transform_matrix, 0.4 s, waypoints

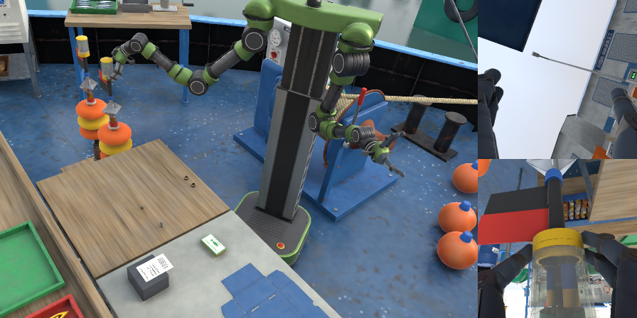R 332 -881 1153, 55 -30 -78, 48 88 0, 50, tips 0 -33 145, 12 34 146, -12 33 146. L 403 522 1298, 59 55 59, 43 40 -81, 126, tips 0 75 145, 12 -74 147, -12 -74 147. Base. Camera 1775 413 2178, -73 -28 -63, -43 90 10
right matrix: -0.685 0.476 0.552 0.332 0.370 0.879 -0.300 -0.881 -0.628 -0.001 -0.778 1.153; gripper: 0.050; thumb: 0.000 -0.033 0.145; index: 0.012 0.034 0.146; middle: -0.012 0.033 0.146
left matrix: 0.683 0.426 0.593 0.403 -0.730 0.401 0.553 0.522 -0.002 -0.811 0.585 1.298; gripper: 0.126; thumb: 0.000 0.075 0.145; index: 0.012 -0.074 0.147; middle: -0.012 -0.074 0.147
base: 0.000 0.000 0.000

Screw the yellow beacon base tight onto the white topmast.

right matrix: -0.585 0.659 0.472 0.332 0.512 0.752 -0.416 -0.880 -0.630 -0.002 -0.777 1.155; gripper: 0.035; thumb: 0.000 -0.016 0.140; index: 0.012 0.018 0.143; middle: -0.012 0.018 0.143
left matrix: 0.683 0.428 0.592 0.403 -0.730 0.400 0.554 0.522 0.000 -0.811 0.586 1.298
